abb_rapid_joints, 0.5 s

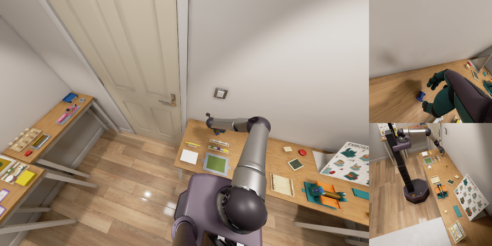R joints 11 97 43 68 64 -63 -48, 625 47 867, 0 0 -100, 60 -80 0, 36, tips 15 21 124, 24 72 125, 6 72 125, -10 41 66, -21 39 59. Torso joints 952. Base. Camera 12 174 1825, 53 16 -83, 28 -96 0
MoveAbsJ [11.3,96.6,42.8,68.4,63.5,-63.4,-47.9], vmax, fine, tool0;
g_MoveTo 36.0;
Set_thumb [15.0,21.5,124.1];
Set_index [23.6,72.5,125.2];
Set_middle [6.4,72.5,125.0];
Set_ring [-10.2,40.5,65.9];
Set_little [-21.0,38.7,59.4];
Set_torso [951.8];
Set_base [0.0,0.0,0.0];

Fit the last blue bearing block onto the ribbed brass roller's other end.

MoveAbsJ [9.5,101.8,41.5,61.5,62.7,-60.8,-47.9], vmax, fine, tool0;
g_MoveTo 33.7;
Set_thumb [15.0,24.0,124.1];
Set_index [23.6,70.0,125.1];
Set_middle [6.4,70.0,125.0];
Set_ring [-10.2,40.6,66.1];
Set_little [-20.6,38.7,59.3];
Set_base [0.0,0.1,0.0];
